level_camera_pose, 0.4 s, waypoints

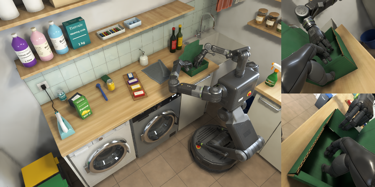R 500 1382 1702, -4 100 6, -82 0 -57, 25, tips 15 27 124, 24 67 125, 6 67 125, -10 40 66, -22 39 60. L 384 1341 1610, 18 95 24, -78 29 -56, 30, tips 15 -24 124, 23 -69 125, 6 -68 124, -10 -41 62, -22 -40 56. Base. Camera 1401, -5 72 70, 100 8 0
R625846676496600506418500443025t500500500i500500500m500500500r500500500l500500500 L596835653518595524422529444030t500500500i500500500m500500500r500500500l500500500 B500500500

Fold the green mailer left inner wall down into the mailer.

R625848675497600506418501443031i501512503 L597835653519595524423530444011t502488498i500506499m500506499r500500499
